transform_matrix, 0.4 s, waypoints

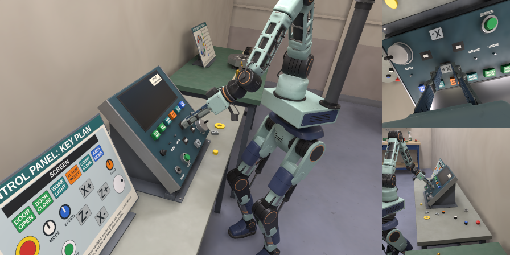R 550 46 970, 54 -45 -71, 64 77 0, 31. Base. Camera 991 962 1480, -39 -79 -47, -91 40 9
matrix: -0.546 0.642 0.538 0.550 0.455 0.766 -0.453 0.046 -0.703 -0.003 -0.711 0.970; gripper: 0.031
base: 0.000 0.000 0.000

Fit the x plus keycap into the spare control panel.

matrix: -0.546 0.642 0.538 0.555 0.456 0.767 -0.452 0.041 -0.703 -0.002 -0.711 0.963; gripper: 0.022
